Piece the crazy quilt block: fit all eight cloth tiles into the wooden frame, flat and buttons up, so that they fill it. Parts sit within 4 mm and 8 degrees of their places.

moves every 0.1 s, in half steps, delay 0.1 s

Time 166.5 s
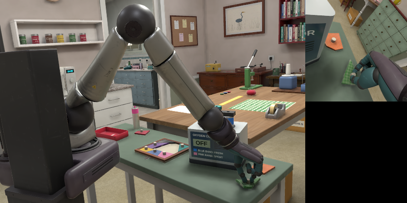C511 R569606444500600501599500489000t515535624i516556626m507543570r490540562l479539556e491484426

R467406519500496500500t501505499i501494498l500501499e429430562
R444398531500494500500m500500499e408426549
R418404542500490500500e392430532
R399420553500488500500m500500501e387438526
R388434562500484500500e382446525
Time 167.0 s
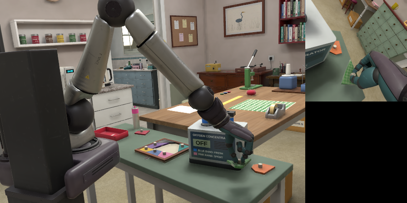C511 R561588448500600500600500492000t515535625i516556626m507544567r490541560l479540554e476470436

R385442566501484502500e380454524
R386444569501482502500e376462530
R401450563501482502500t501507498e387472532
R425462553499484503500i501493498m500500499e410482533
R446470541499486503500r499501499l500500499e433488536
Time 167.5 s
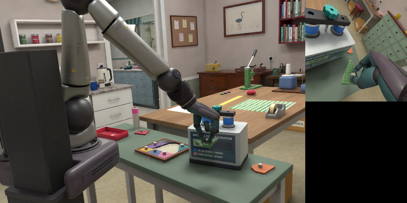C511 R538575461500600501600500503000t515535625i516556626m507544568r490541560l479540554e451460443

R459476536501488502500e443492545
R462476534501488502500i501494498
R461472541500486500500t500506498
R456464559500482500500r500500501l500500501e425502568
R450460576502476499500e419506555
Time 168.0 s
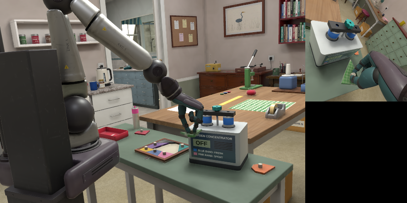C511 R528569469500600500599500513000t516535624i516556626m507544567r490542559l478540554e437458453

R451468598503472501500t501506499m500500501e437506525
R454484614503470501500e466504502
R465504614501472502500e505498487
R478518604500476500500e534496478
R485526592500480500500e560494472
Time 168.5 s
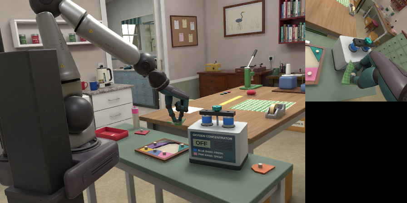C511 R519564488500600500595500531000t516535625i516556626m507544568r490541560l478540555e426459459

R490526577503484501500
R493522560503488501500
R497520547504492498500
R498522540502492499500
R497522538
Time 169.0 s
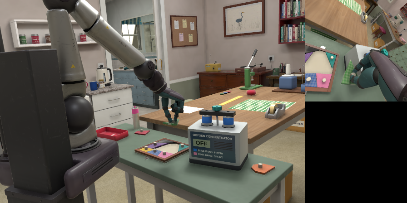C511 R516569503499600499591501541000t516535625i516556626m507544568r490541560l478540555e439458452

R496524537500494500500e561508489
R497530538500492500500e566510497
R498548545500490500500e587516510
R497568554500490500500e606524523
R495588553500490500500e629538531
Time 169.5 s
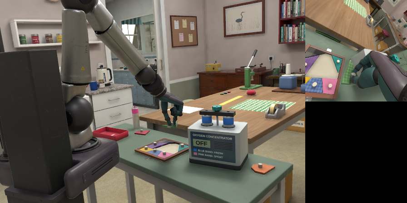C511 R515575512499600500589501546000t516535625i516556626m507544568r490541560l478540555e453460449

R496604545501492497500e650558528
R497602534501494497500
R499590522
R499562512
R499532503502498499500
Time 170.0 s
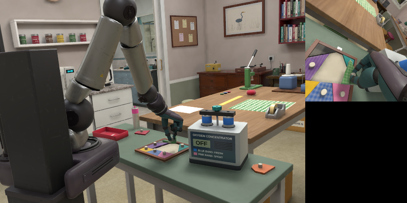C511 R515595521499600499586501551000t516535625i516556626m507544568r490541560l478540555e482471455

hold
hold
hold
hold
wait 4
R502510499500506500500
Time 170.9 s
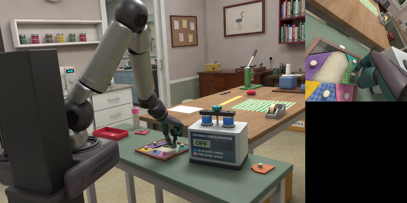C511 R515599521499600500585501552000t516535625i516556626m507544568r490541560l478540555e487475455

R504520498500512500500
R502524499
R502520499
R500516500
R499512498
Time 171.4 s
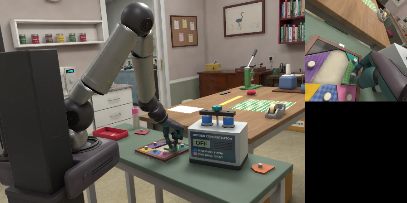C511 R515603521499600500588501547000t516535625i516556626m507544568r490541560l478540555e491478456

R500508496
R503504492
hold
R502500495
R500502496
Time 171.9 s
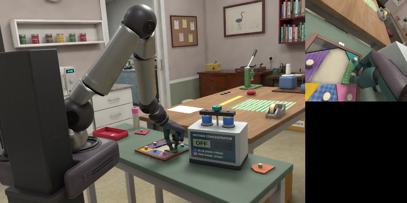C511 R516604521499600500588501547000t516535625i516556626m507544568r490541560l478540555e493479456

hold
R499502498
hold
hold
hold
